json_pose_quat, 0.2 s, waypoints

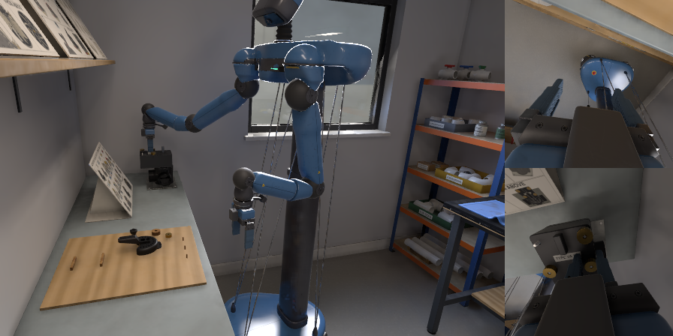R 443 -724 1059, 0 -1 -100, -14 -99 0, 28. L 303 232 953, 0 0 -100, 0 -100 0, 94. Base. Camera 758 1171 1541, -44 -85 -30, -89 45 4
{"right": {"position": [0.443, -0.724, 1.059], "rotation": [0.002, 0.997, -0.071, 0.001], "gripper": 0.028}, "left": {"position": [0.303, 0.232, 0.953], "rotation": [0.002, -1.000, -0.002, 0.001], "gripper": 0.094}, "base": [0.000, 0.000, 0.000]}

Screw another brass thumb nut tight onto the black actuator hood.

{"right": {"position": [0.422, -0.721, 1.061], "rotation": [0.000, 0.997, -0.071, 0.001]}, "left": {"position": [0.300, 0.234, 0.954], "rotation": [0.000, -1.000, 0.000, 0.000]}, "base": [-0.001, 0.000, -0.001]}
